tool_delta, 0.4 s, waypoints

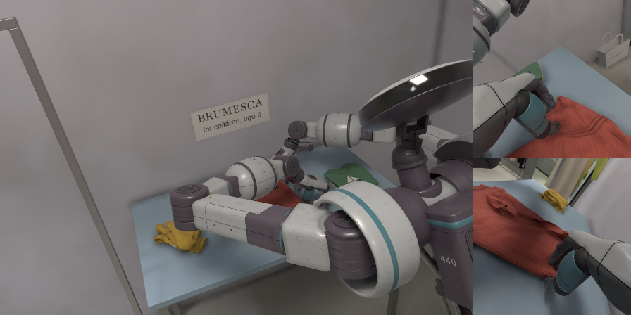R 61 1009 1372, 0 100 0, -95 0 -32, 31, tips 22 33 153, 30 84 154, 6 83 154. L 188 1010 1184, -1 100 -1, -94 -1 -34, 33, tips 21 -31 153, 30 -85 154, 6 -82 154. Base. Camera 1030, -7 53 85, 99 13 0

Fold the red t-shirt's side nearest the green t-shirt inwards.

R499504502500500500489t500506500i500494500m500494500 L500505502500500500488t500494500i500507500m500508500 B500500500
